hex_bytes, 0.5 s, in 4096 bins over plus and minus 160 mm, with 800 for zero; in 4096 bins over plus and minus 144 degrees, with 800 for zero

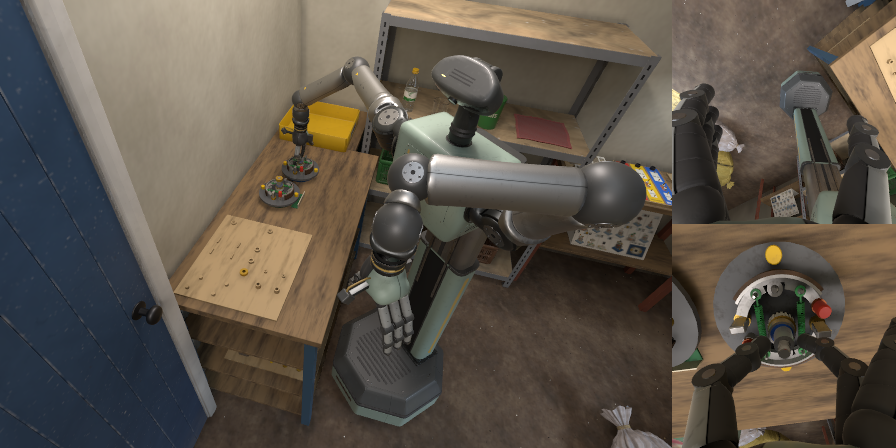R -88 1033 1510, 1 100 6, 28 -6 96, 26, tips 0 -23 145, 23 101 131, 0 21 146, -23 101 131. L 125 626 404, 0 100 0, -52 0 86, 126, tips 0 76 145, 23 -74 147, 0 -74 147, -23 -74 147. Base. Camera 1135, 6 70 71, 100 -8 0

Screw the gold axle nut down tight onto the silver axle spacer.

8016D757B8077FF800B1E8007BA80180080C7F580084B8018008008007FA7FD7FE800800800000800800800800800800800800800800800800800800800
